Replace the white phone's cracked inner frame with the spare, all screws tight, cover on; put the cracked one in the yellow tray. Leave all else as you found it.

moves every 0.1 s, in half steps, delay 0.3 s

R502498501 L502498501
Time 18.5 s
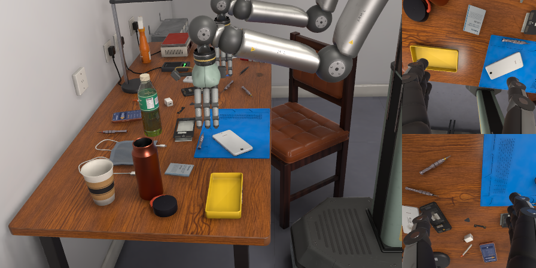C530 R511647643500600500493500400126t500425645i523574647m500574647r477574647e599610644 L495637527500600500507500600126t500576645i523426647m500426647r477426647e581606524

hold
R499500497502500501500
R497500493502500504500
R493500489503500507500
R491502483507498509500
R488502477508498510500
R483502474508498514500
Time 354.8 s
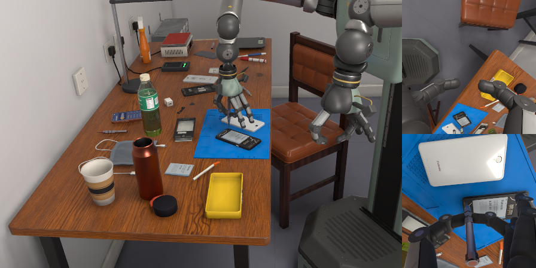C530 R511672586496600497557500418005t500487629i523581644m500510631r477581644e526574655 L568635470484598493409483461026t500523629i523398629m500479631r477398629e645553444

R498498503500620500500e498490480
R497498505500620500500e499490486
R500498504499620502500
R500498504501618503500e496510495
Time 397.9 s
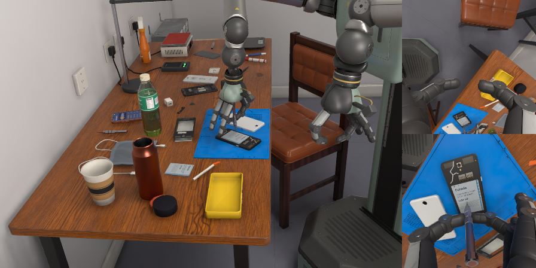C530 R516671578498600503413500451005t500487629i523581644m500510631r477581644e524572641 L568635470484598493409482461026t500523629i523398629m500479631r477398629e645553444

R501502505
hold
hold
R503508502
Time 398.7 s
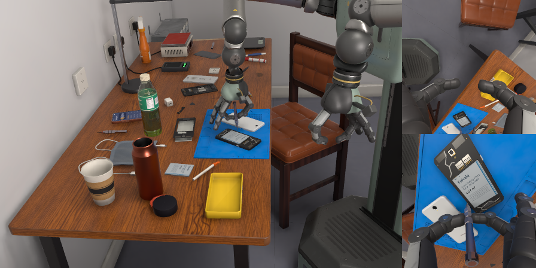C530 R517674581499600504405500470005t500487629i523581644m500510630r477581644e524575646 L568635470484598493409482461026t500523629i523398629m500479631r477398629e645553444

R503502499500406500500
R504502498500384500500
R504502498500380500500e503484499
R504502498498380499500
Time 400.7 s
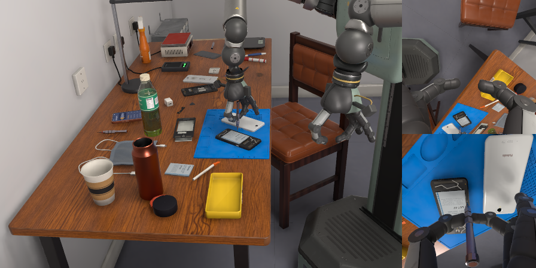C530 R518674581503600498547500589005t500487629i523581644m500510631r477581644e526566647 L568635470484598493409482461026t500523629i523398629m500479631r477398629e645553444

R499502502501380498500
R497502501501380498500e497504486
R498502499500380500500
R498502499498380499500
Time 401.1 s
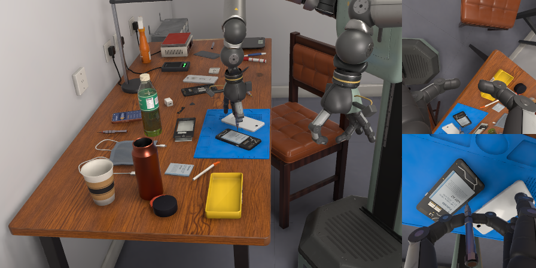C530 R517674582503600502451499587005t500487629i523581644m500510631r477581644e526565644 L568635470484598493409482461026t500523629i523398629m500479631r477398629e645553444

R500502500500388500500
R500502500500428500500
hold
hold
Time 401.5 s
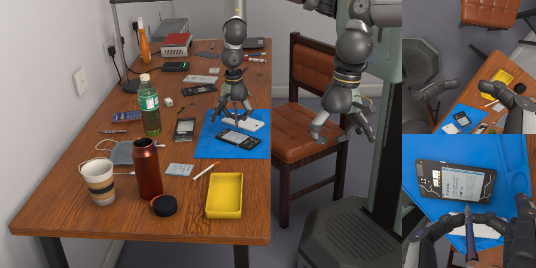C530 R517674581500600504404499529005t500487629i523581644m500510631r477581644e526564642 L568635470484598493409482461026t500523629i523398629m500479631r477398629e645553444

hold
R501494503
R502486501500508500500
R502486501500548500500
R502494504500592500500
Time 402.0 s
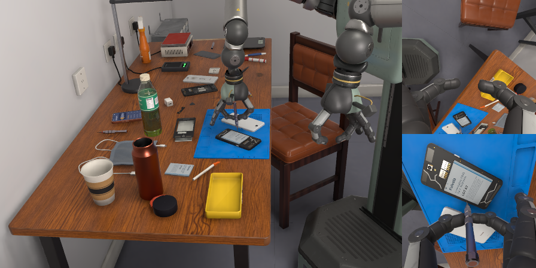C530 R517674581500600504402499519005t500487629i523581644m500510631r477581644e526563641 L568635470484598493409482461026t500523629i523398629m500479631r477398629e645553444

R504498505500614500500
R505498503500620500500e496518514
R506500501500620500500
R506500501499618502500
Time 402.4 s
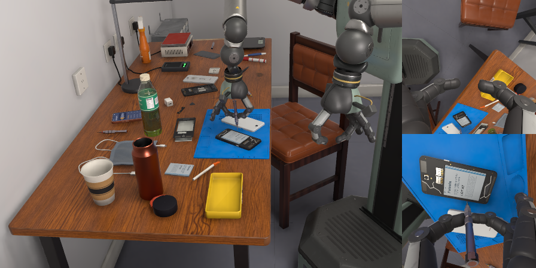C530 R517672582502600503427500569005t500487629i523581644m500510631r477581644e526566644 L568635470484598493409483461026t500523629i523398629m500479631r477398629e645553444

R506500501500618500500
R504498500500618500500
R504498498500618500500e499514509
R505498499500618500500
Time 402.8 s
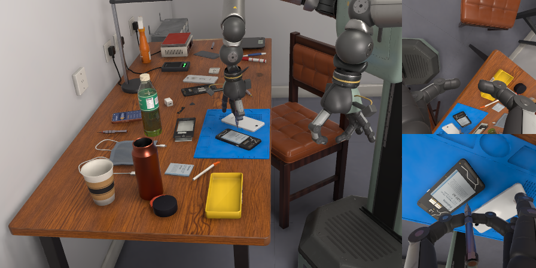C530 R518672582504600499509500600005t500487629i523581644m500510631r477581644e525570649 L568635470484598493409482461026t500523629i523398629m500479631r477398629e645553444

R504498498502620501500
R504498498502620501500
R502500497500620500500e497514501
R499500497500618500500e499496495
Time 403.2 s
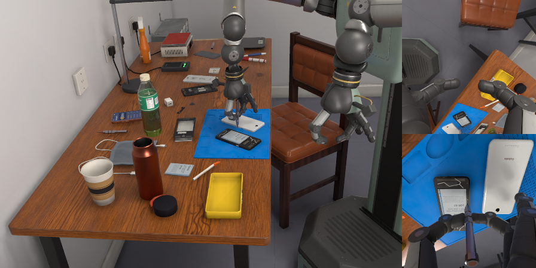C530 R518672581502600497576500565005t500487629i523581644m500510631r477581644e525574651 L568635470484598493409483461026t500523629i523398629m500479631r477398629e645553444

R499498497500616500500e500486488
R499498497500618500500
R499498497499620502500e498500492
R498498499500620500500e499490483
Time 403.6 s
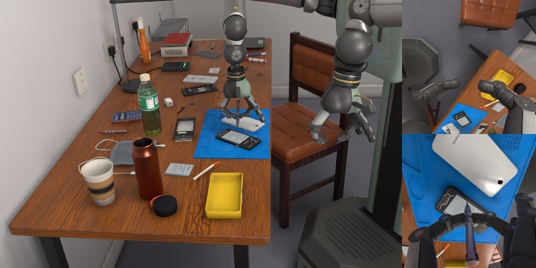C530 R518672580499600496596500471005t500487629i523581644m500510631r477581644e525574651 L568635470484598493409483461026t500523629i523398629m500479631r477398629e645553444

R497498501500618500500
R497498501500618500500e499492483
R498500503500620500500e500488481
R498498503500620500500
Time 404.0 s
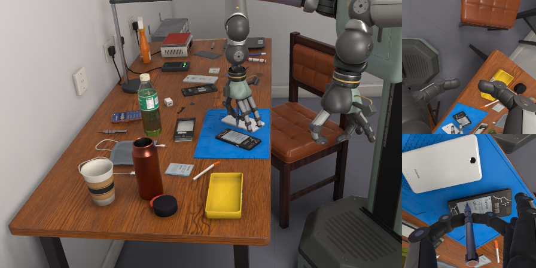C530 R517672579496600498547500412005t500487629i523581644m500510631r477581644e525574649 L568635470484598493409482461026t500523629i523398629m500479631r477398629e645553444

R498498503500618500500e499492486
R498498503500618500500
R500498504502618501500e497502493
R501500505500610500500
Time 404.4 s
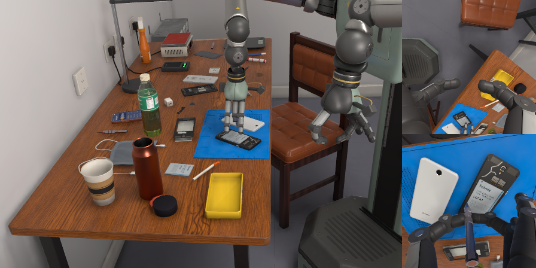C530 R517672580496600501461500408005t500487629i523581644m500510631r477581644e525572646 L568635470484598493409482461026t500523629i523398629m500479631r477398629e645553444

R501498503499568502500
R502498504500526500500
R502498501500504500500
hold
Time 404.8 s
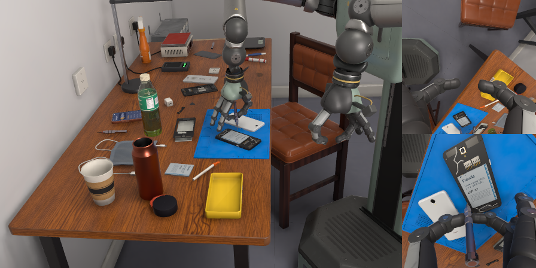C530 R516672580498600504406500465005t500487629i523581644m500510631r477581644e524573646 L568635470484598493409482461026t500523629i523398629m500479631r477398629e645553444

hold
hold
R501508503
R503516502
R503510502
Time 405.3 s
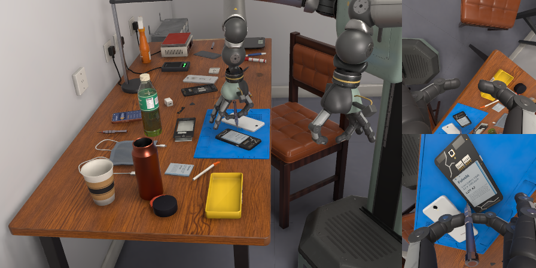C530 R516672581499600504405500470005t500487629i523581644m500510631r477581644e524574646 L568635470484598493409483461026t500523629i523398629m500479631r477398629e645553444

R502502501500492500500
R502502501500450500500e501490494
R503502499500406500500
R504502498500384500500
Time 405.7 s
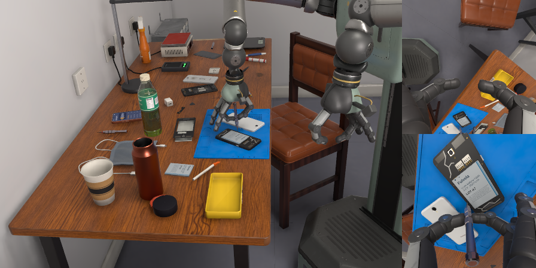C530 R517674581498600504405500469005t500487629i523581644m500510631r477581644e524575645 L568635470484598493409482461026t500523629i523398629m500479631r477398629e645553444

R505502499500380500500e503484499
R504502500500382500500
R504502500500380500500
R504502500500380500500e503486502
